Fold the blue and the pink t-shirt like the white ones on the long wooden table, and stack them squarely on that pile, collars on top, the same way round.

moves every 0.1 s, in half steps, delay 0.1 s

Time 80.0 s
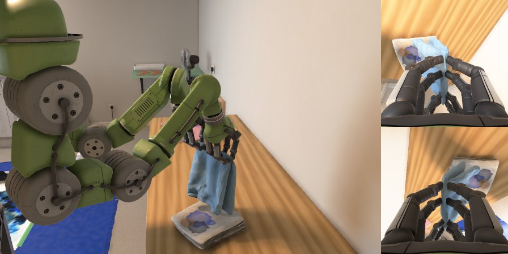C520 R524605466528591530428541445002t519493646i518511644m482508645r482490646e458585399 L506605489536591519573459555000t517509645i518492644m482491646r482507647e422594468

hold
hold
hold
hold
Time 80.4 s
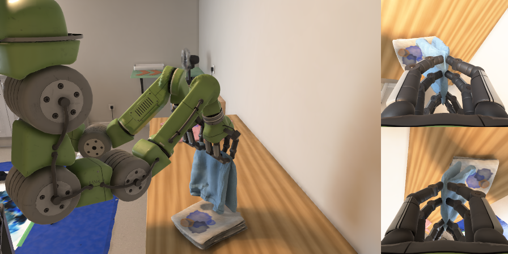C520 R524605466528591531428541445002t519493646i518511644m482508645r482490646e458585399 L506605489537591519573459555000t517509645i518492644m482491646r482507647e422594468

hold
hold
hold
hold
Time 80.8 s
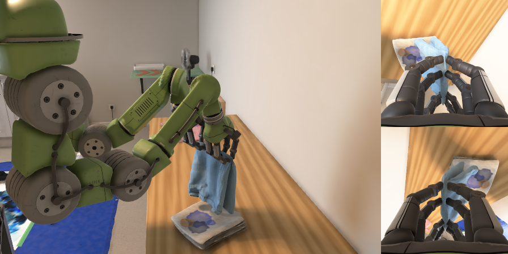C520 R524605466528591530428541445002t519493646i518511644m482508645r482490646e458585399 L506605489536591519573459555000t517509645i518492644m482491646r482507647e422594468

hold
hold
hold
hold
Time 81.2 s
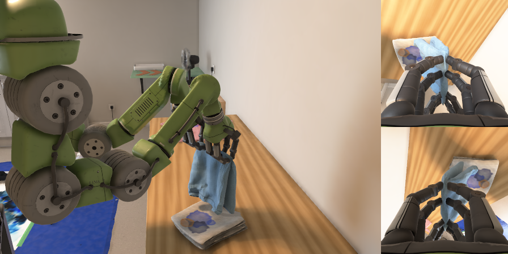C520 R524605466528591530428541445002t519493646i518511644m482508645r482490646e458585399 L506605489537591519573459555000t517509645i518492644m482491646r482507647e422594468

hold
hold
hold
hold
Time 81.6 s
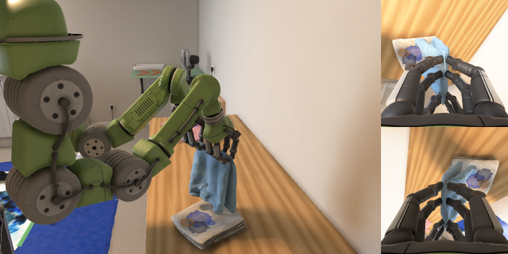C520 R524605466528591530428541445002t519493646i518511644m482508645r482490646e458585399 L506605489536591519573459555000t517509645i518492644m482491646r482507647e422594468

hold
hold
hold
hold
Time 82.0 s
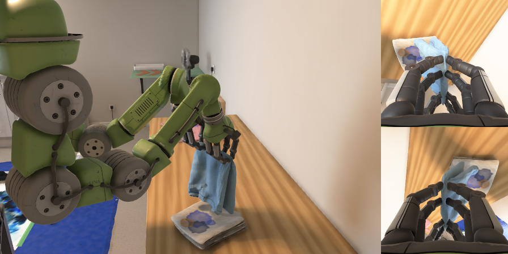C520 R524605466528591530428541445002t519493646i518511644m482508645r482490646e458585399 L506605489536591519573459555000t517509645i518492644m482491646r482507647e422594468

hold
hold
hold
hold
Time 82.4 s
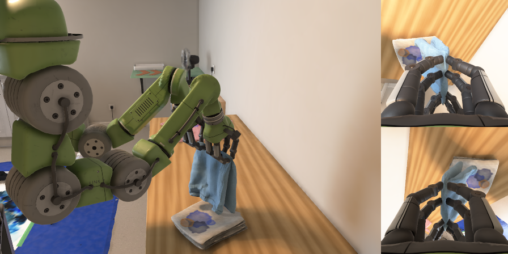C520 R524605466528591530428541445002t519493646i518511644m482508645r482490646e458585399 L506605489536591519573459555000t517509645i518492644m482491646r482507647e422594468

hold
hold
hold
hold
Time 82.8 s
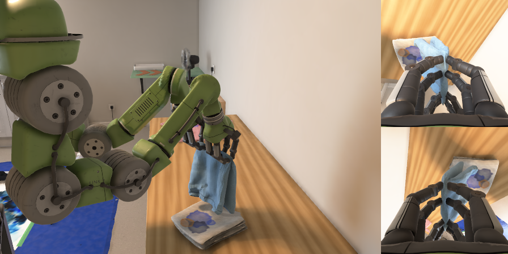C520 R524605466528591530428541445002t519493646i518511644m482508645r482490646e458585399 L506605489536591519573459555000t517509645i518492644m482491646r482507647e422594468

hold
hold
hold
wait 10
R513498506 L512498508
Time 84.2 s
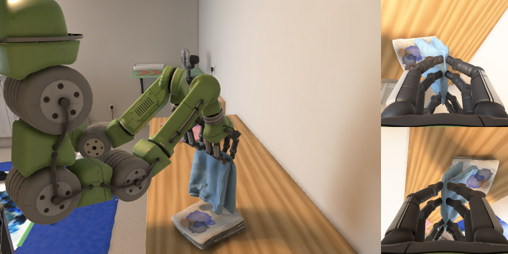C520 R524605466528591530428541445002t519493646i518511644m482508645r482490646e458585399 L506605489536591519573459555000t517509645i518492644m482491646r482507647e422594468

R526500515 L526500515
R536500522 L536502522
R538502523 L538504523
R539504521 L538504523
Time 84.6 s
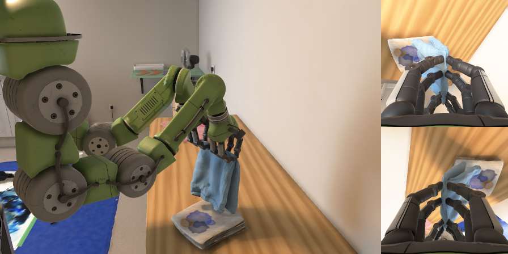C520 R530606470528591530428541444002t519493646i518511644m482508645r482490646e463583403 L512606493536591519573459555000t517509645i518492644m482491646r482507647e428592470

R537506520 L536504522
R535506519 L534506521
R534506521 L534508521
R533510520 L533510520
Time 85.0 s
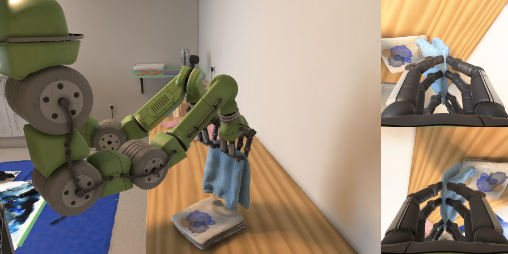C520 R538607474528591530427541444002t519493646i518511644m482508645r482490646e469581408 L520607497536591519573460555000t517509645i518492644m482491646r482507647e434591472

R533512520 L532512522
R528516520500500500500 L528516520
R526518519 L526520519
R523526518 L523526518
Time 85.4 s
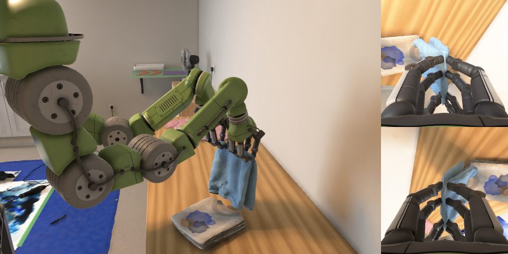C520 R545611479528591530427540444002t519493646i518511644m482508645r482490646e474580412 L527611502536591519573460555000t517509645i518492644m482491646r482507647e438590474

R522530515 L520530518
R514532511 L514530513
R506528505 L506530505
R495526497502500496500 L495526497501500498500
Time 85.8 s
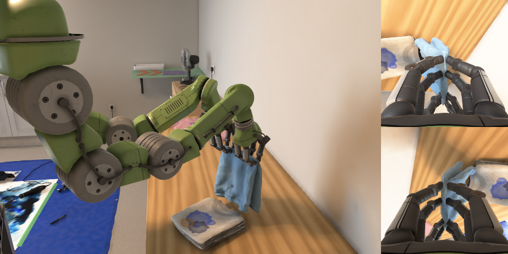C520 R549618482528591530427540444002t519493646i518511644m482508645r482490646e476581413 L532618505536591519573459555000t517509645i518492644m482491646r482507647e439591476

R486524489 L485522490502500496500
R479518483504500497500 L478516485
R476510482504500497500 L476512482502500496500
R473506478502500496500 L472508480502500496500
